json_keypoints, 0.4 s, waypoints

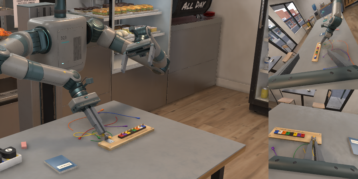R 603 -325 44, 73 -7 -68, -10 -99 0, 8. L 542 -2 244, 42 -80 -42, -89 -27 -37, 128. Camera 1579 -1515 727, -54 78 -31, 82 58 3
{"right": {"points": [515.7, -316.4, 126.4, 604.2, -311.0, 44.2, 601.3, -339.0, 44.1]}, "left": {"points": [490.7, 94.3, 295.0, 475.9, -22.1, 216.9, 607.3, 18.6, 271.6]}}

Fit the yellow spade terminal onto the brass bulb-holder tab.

{"right": {"points": [524.4, -317.1, 124.2, 614.0, -315.8, 43.7, 612.0, -335.8, 43.7]}, "left": {"points": [491.6, 94.6, 294.5, 476.8, -21.9, 216.4, 608.2, 18.8, 271.2]}}
